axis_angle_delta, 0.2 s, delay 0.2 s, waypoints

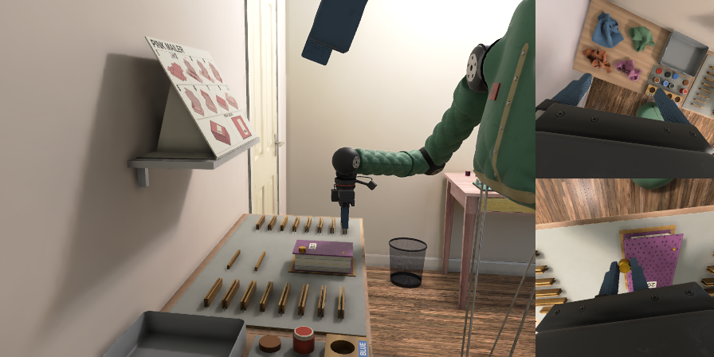R 474 -321 135, 0 0 -100, -4 100 0, 21. L 587 762 604, 36 2 -93, 4 -100 0, 110. Base. Camera 598 1050 573, 9 -97 -21, -100 -9 -1

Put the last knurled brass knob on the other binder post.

right position: 1.2 9.1 -0.5; rotation: 0.03 0.00 1.00 12.0; gripper: 0.0
left position: 0.0 -0.1 0.0; rotation: -0.54 0.43 -0.73 0.6
base: 0.0 0.0 0.0
